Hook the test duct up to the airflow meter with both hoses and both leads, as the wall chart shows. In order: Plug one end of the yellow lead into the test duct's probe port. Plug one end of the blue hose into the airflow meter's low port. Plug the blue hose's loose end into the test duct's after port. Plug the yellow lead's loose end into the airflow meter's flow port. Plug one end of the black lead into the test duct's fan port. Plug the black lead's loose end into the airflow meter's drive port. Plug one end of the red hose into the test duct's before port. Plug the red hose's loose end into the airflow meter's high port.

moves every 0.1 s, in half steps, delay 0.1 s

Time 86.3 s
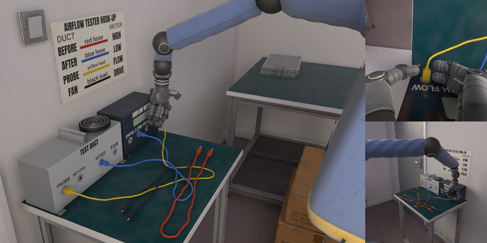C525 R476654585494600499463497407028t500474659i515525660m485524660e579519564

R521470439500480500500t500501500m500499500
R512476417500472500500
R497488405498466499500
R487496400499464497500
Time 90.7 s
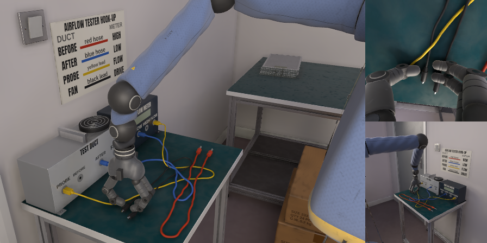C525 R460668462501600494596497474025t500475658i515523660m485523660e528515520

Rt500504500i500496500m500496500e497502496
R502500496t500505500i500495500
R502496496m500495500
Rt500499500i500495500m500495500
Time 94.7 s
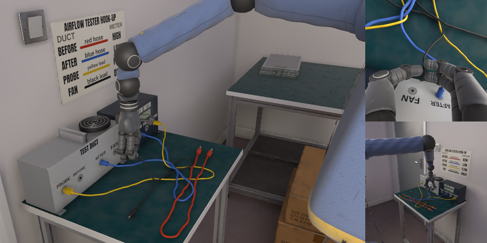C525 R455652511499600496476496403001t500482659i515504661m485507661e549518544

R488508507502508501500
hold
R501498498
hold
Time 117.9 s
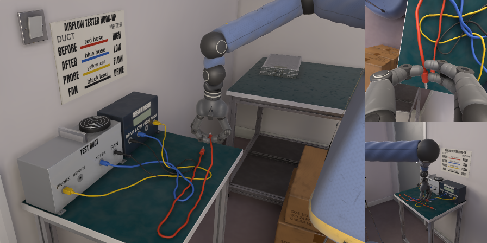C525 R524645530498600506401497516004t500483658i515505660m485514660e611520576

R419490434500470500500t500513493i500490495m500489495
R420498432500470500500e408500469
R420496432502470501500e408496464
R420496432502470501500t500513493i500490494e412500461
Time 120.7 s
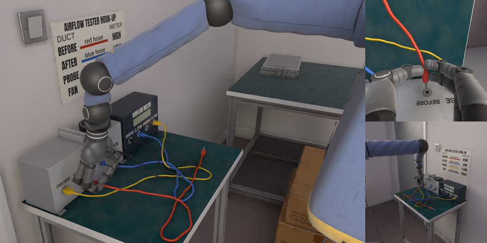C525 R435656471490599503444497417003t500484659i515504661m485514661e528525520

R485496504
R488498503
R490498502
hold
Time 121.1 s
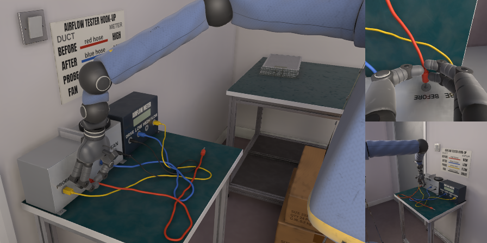C525 R431655473487599504447496415003t500484659i515504661m485514661e527525520

R498498499
R499498497
hold
R499498497
R496498500
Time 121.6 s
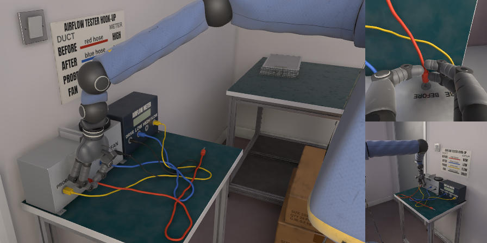C525 R430655473487599504447496415003t500484659i515504661m485514661e527525520

R489498504
R483498507
R478498509
R477498511
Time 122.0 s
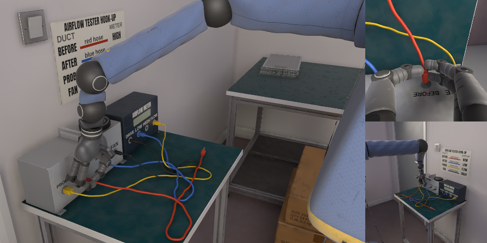C525 R428655474487599504447496415003t500484659i515504661m485514661e526526519

R477498511
R480498510
R478498514
R478498514
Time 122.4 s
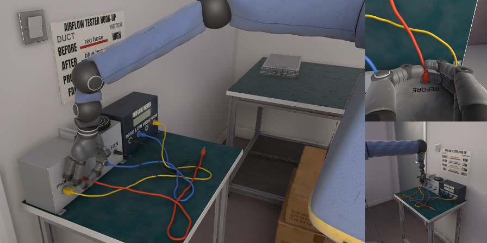C525 R425655475487599504447496415003t500484659i515504661m485514660e525526517

hold
hold
R488498505t500513493i500491494m500488494e495494496
R498498499t500504497i500503497m500497497
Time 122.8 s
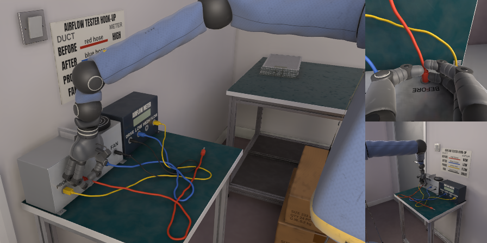C525 R425655475486599504447496415003t500484659i515504660m485514660e525527517

R501498498t500493501i500515499m500507499
Rt500490500i500515499m500510500
R501494498t500489501i500519501m500511501
R502490496t500492501i500511501m500510501
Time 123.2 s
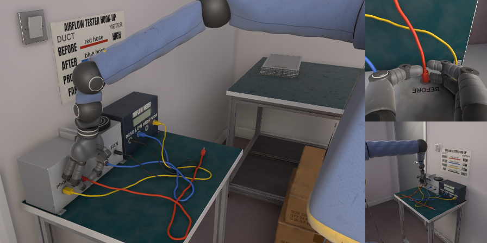C525 R425656475486599504447496415015t500479659i515515659m485519659e525525517

R504480497t500498500i500506501
R510472498500502500500m500505500
R534466503500508500500m500501500
R562468510499514497500t500501500m500498500
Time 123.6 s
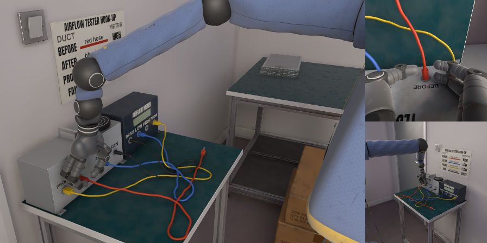C525 R426652475486599504446496416032t500472659i515525660m485528660e526523519

R578478527499520497500m500496500e543486554
R584490546499524497500e552496563
R584496557497526496500e557502566
R579498561497528496500e557506561
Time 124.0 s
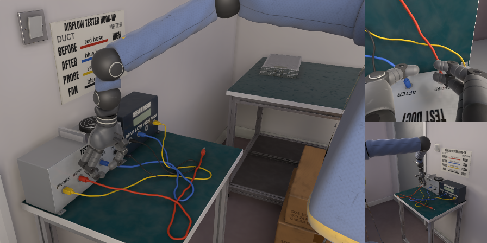C525 R442648481488599506435496424029t500473659i515525660m485526660e536520531

R577498562499528497500e561506561
R579498561499526497500e561504557
R579498561499526497500e566504557
R579498561499526497500e566502552
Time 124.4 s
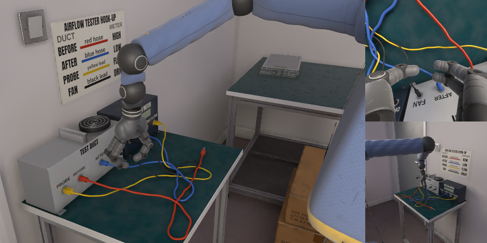C525 R459648495490599506421496439029t500473659i515525660m485525660e550519545

R579498561499526497500
R577498560499526497500
R577498562497528496500
R577498562497528496500e575500543
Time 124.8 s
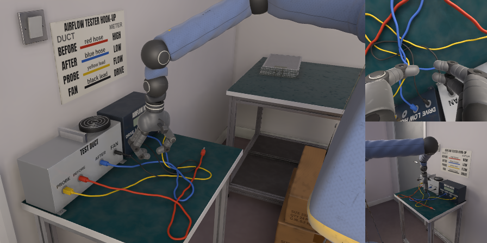C525 R477648509492599507410496456029t500473659i515525660m485525660e567520557

R579498561499526497500
R577496560499526497500
R579498561499526497500
R579498561498526499500e587500536
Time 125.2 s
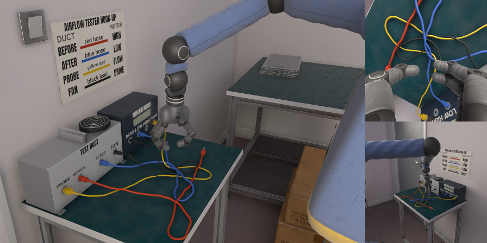C525 R494648524495600506403497476029t500473659i515525660m485525660e585520567

R577498560498526499500
R576500559499526497500
R573508556499526497500
R562510550498522499500e575510519
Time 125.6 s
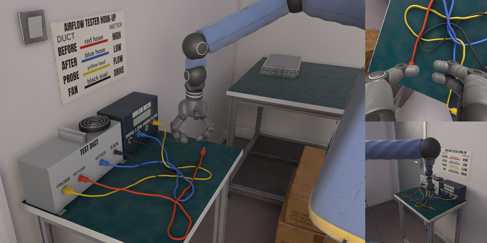C525 R509648536496600506400497493029t500473659i515525660m485525660e604520574

R542514532500514500500
R523514516
R507508504
hold
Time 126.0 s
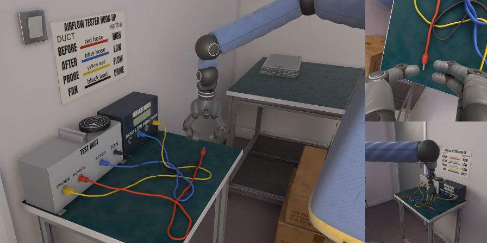C525 R521651546497600505400497507029t500473659i515525660m485525660e615522577

hold
hold
hold
R499510493
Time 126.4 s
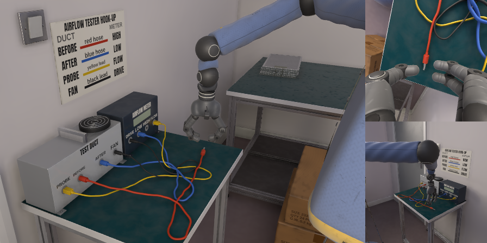C525 R521652546498600505400497507029t500473659i515525660m485525660e615523577

R498526486
R495542478500498500500
R494552475e479530497
R497550483500498500500
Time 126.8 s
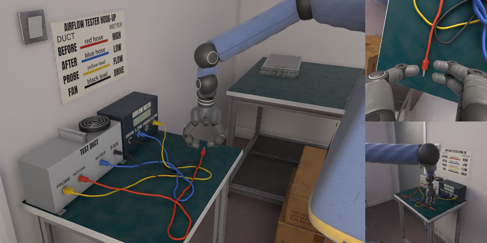C525 R521658543498600505400497506029t500473659i515525660m485525660e613526576

R502540492
R502528496
R501520498
R502510496
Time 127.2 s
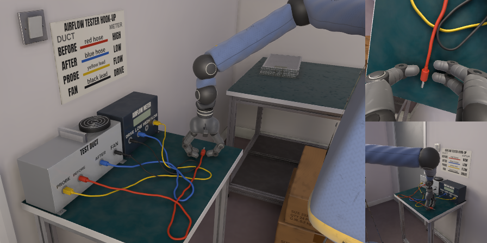C525 R520668542498600505400498506029t500473659i515525660m485525660e610532575

hold
hold
R500500496t500504500i500496501m500495500
R500496496
Ri500496501m500495500
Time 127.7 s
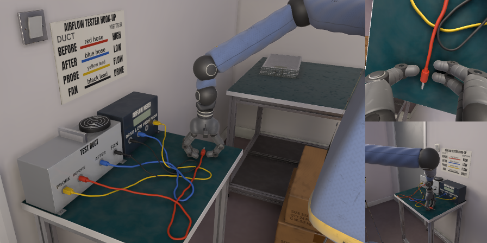C525 R520668542498600505400497506028t500474658i515525660m485524660e610532575

Rt500503500i500495500m500495500
Rt500503500i500495500m500495500
Rt500503500i500495500m500495500
Rt500503500i500495500m500495500
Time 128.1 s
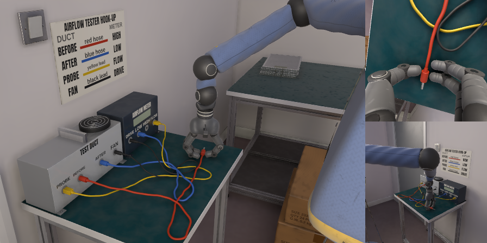C525 R520668541498600505400497506017t500479659i515519660m485518660e610532575

Rt500504500i500495500m500495500
Rt500499500i500495500m500500499
Ri500495500m500501499
Ri500495500
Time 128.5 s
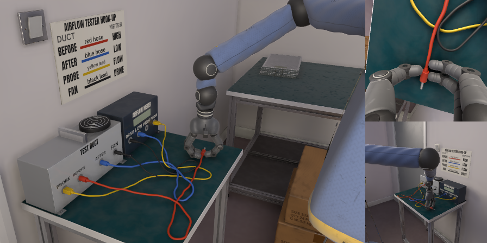C525 R520668541498600505400497505011t500481659i515514660m485515661e610532575

Ri500495500
Ri500495500
Ri500495500
Ri500494500
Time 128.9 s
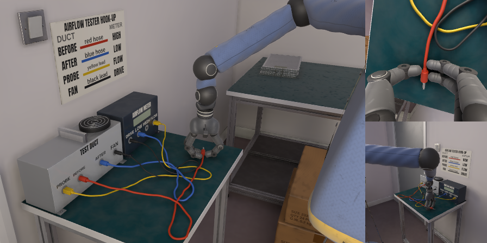C525 R520668541498600505400497506011t500479659i515509660m485516660e610532575

Ri500494499
Rt500507497i500496497m500496498
Rt500513494i500493495m500491496
Rt500514493i500493494m500490495
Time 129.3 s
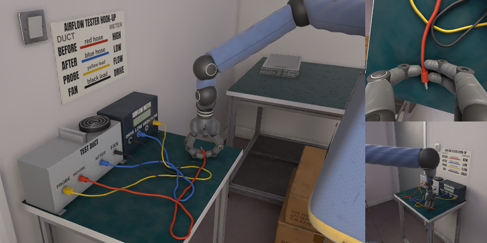C525 R520668541498600505400497506009t500479659i515505660m485516660e610532575

Rt500509496i500495497m500493497
Rt500506497i500496498m500494498
Rt500506498
hold
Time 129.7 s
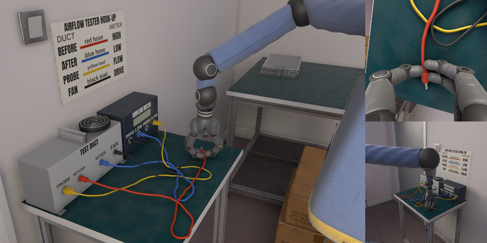C525 R520668541498600505400497506005t500482658i515505659m485515659e610532575

hold
Rt500508496i500494497m500493497
R499494497t500510495i500493496m500491497
R498484499t500511495
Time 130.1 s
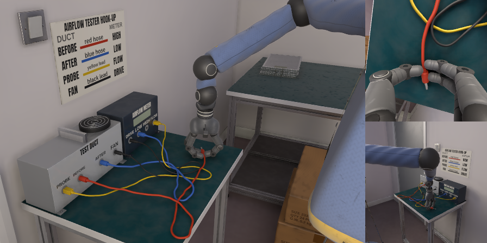C525 R520668541498600505400497505005t500482658i515505660m485515659e610532575

R495470502500496500500t500507497i500495498m500493498
R488454505500486500500
R482446509500474500500e502464501
R473446514502468501500e496462498
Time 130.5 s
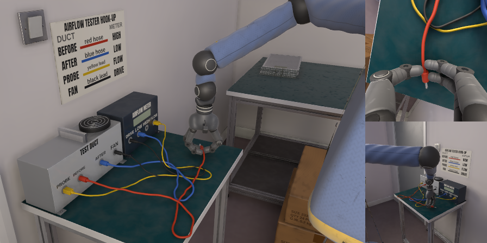C525 R519663542497600505400497501005t500482659i515505660m485515661e611529576

R467454517502468501500e492470498
R462462519500466500500e490478497
R455466525499466502500e482478496
R455482525500466500500e477490493
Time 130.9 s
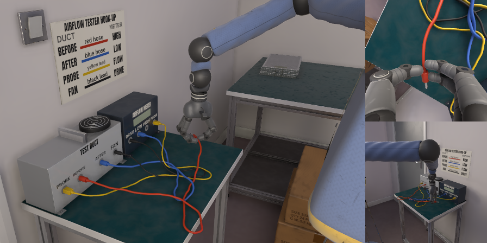C525 R512652546495600505403496476005t500482659i515505660m485515661e609521575

R451484527501466503500t500508496i500494497e475490492
R454496526499466502500e475498492
R448492528499466502500
R452502525502466501500
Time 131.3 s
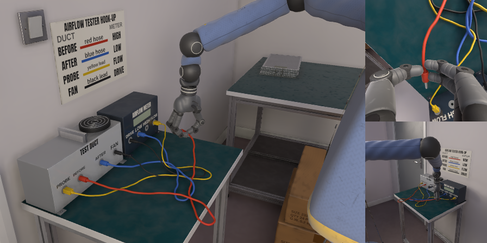C525 R501650553493600503413495452005t500482659i515505660m485515661e603518573

R452504525501466503500
R450506525501466503500
R452508525501466503500e460506487
R454512522499468502500e459506484
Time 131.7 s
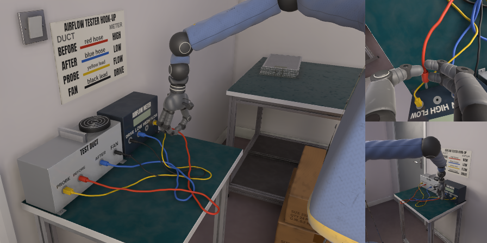C525 R490651559492600501428495431005t500482659i515505660m485515661e595519571

R459514520499474502500t500509495i500493496m500491496e461512485
R471516513502484501500t500508496i500494497m500493497e471516490
R476506508501492503500t500509495i500494496m500492496e476506490
R491508500t500510495i500493496m500491496e488512497
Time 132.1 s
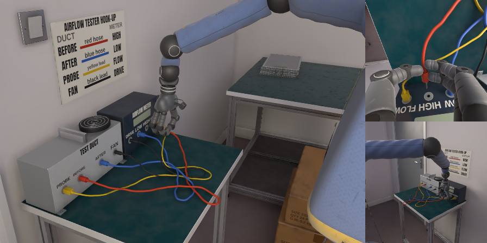C525 R481654564491600499443494418005t500482659i515505660m485514661e587519568

Rt500508496i500494497m500492497
R500492500502500501500m500493497
hold
R501496498
